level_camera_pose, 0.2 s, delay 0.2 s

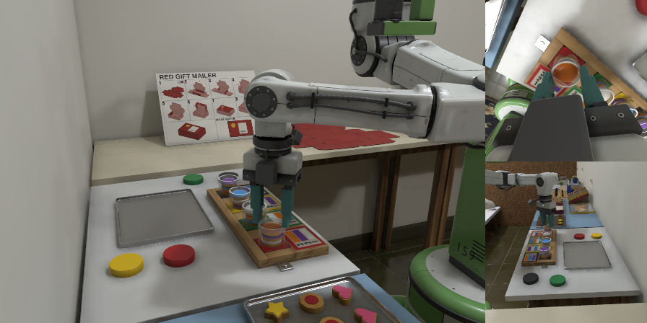R 51 301 627, 0 100 0, -93 0 36, 44. Base. Camera 372, 0 30 96, 100 1 0
R513575407500600500407500536044 B500500500

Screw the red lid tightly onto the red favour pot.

R509569406500600500407500536065
